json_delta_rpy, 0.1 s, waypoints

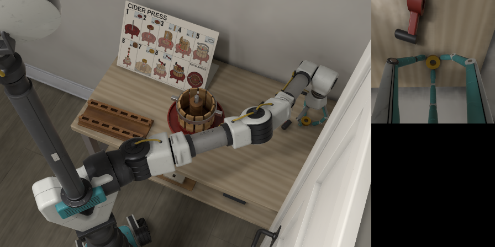R 66 -940 13, 0 0 -100, 16 -99 0, 48, tips 0 -30 200, 26 15 200, -27 15 200. Base. Camera -562 -95 1595, 45 -21 -87, -43 -90 -1

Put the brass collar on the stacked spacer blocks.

{"arm": {"position": {"x": 0.6, "y": 0.2, "z": -2.1}, "rotation": {"roll": 0.2, "pitch": -0.1, "yaw": 0.0}, "grip": 0.21, "thumb": {"thumb_x": 0.0, "thumb_y": 6.6, "thumb_z": -0.6}, "index": {"index_x": -5.0, "index_y": -3.0, "index_z": 0.0}, "middle": {"middle_x": 5.0, "middle_y": -3.0, "middle_z": 0.0}}, "base": {"forward": -0.1, "left": -0.1, "turn_left": 0.0}}
